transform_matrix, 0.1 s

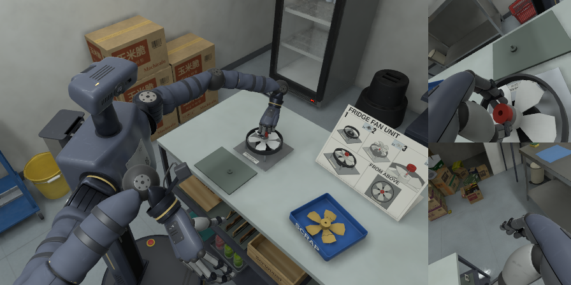R 470 -304 1320, 67 35 -66, 33 -93 -16, 96, tips 15 -12 123, 21 106 124, 4 106 125, -13 107 122, -28 104 102. L 479 521 906, 1 0 -100, 30 96 0, 25, tips 14 -26 124, 24 -65 125, 6 -66 126, -10 -42 56, -22 -42 51. Base. Camera 551 -647 1961, -19 70 -69, 97 23 -4
right matrix: 0.670 0.326 0.666 0.470 0.107 -0.931 0.348 -0.304 0.734 -0.162 -0.659 1.320; gripper: 0.096; thumb: 0.015 -0.012 0.123; index: 0.021 0.106 0.124; middle: 0.004 0.106 0.125; ring: -0.013 0.107 0.122; little: -0.028 0.104 0.102
left matrix: -0.955 0.295 0.006 0.479 0.295 0.955 -0.004 0.521 -0.007 -0.002 -1.000 0.906; gripper: 0.025; thumb: 0.014 -0.026 0.124; index: 0.024 -0.065 0.125; middle: 0.006 -0.066 0.126; ring: -0.010 -0.042 0.056; little: -0.022 -0.042 0.051
base: 0.000 0.000 0.000

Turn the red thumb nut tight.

right matrix: 0.670 0.326 0.667 0.470 0.108 -0.931 0.348 -0.303 0.734 -0.161 -0.659 1.320
left matrix: -0.996 -0.093 0.007 0.479 -0.093 0.996 -0.001 0.522 -0.007 -0.002 -1.000 0.906; gripper: 0.028; thumb: 0.015 -0.024 0.124; index: 0.024 -0.068 0.125; middle: 0.006 -0.069 0.126; little: -0.021 -0.041 0.052
